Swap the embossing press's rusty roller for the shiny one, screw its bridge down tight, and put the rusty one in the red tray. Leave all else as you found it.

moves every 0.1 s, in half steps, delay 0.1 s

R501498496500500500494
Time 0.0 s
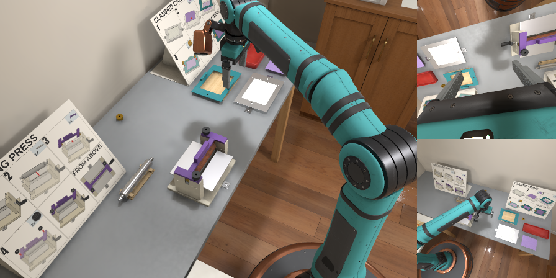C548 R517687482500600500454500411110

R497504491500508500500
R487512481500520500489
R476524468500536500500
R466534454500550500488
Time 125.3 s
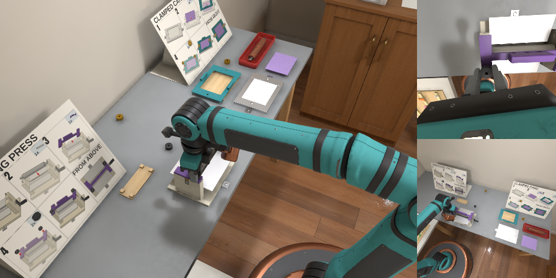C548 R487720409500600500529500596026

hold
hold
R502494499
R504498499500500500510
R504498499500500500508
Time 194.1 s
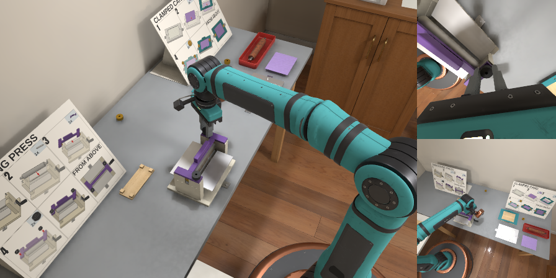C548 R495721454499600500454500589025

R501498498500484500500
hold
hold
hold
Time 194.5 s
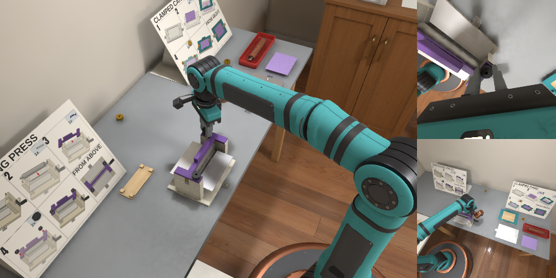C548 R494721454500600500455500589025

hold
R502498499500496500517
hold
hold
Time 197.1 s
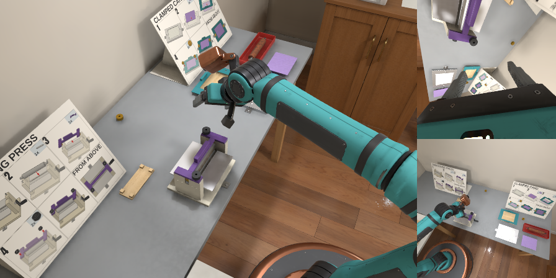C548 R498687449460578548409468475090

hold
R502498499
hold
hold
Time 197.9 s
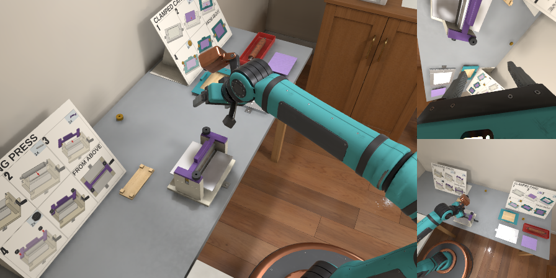C548 R498687449459577548409468474090

done
